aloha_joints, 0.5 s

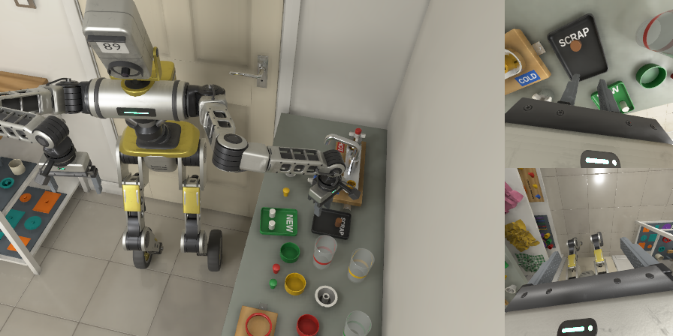R joints 120 34 -93 102 -62 98 -110, 388 -111 258, 0 0 -100, 0 -100 0, 110. L joints 104 12 101 92 76 76 124, 298 583 84, 0 0 -100, 70 -72 0, 34. Torso joints 386. Camera 1116 371 1190, -66 -1 -75, -3 100 2
[1.819, 0.206, 1.758, 1.598, 1.331, 1.329, 2.158, 0.31, 2.097, 0.589, -1.625, 1.786, -1.089, 1.709, -1.922, 1.00, 0.386]

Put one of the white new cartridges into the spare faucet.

[1.865, -0.165, 1.778, 2.046, 1.376, 1.301, 2.087, 0.31, 2.097, 0.589, -1.626, 1.786, -1.090, 1.709, -1.922, 1.00, 0.386]
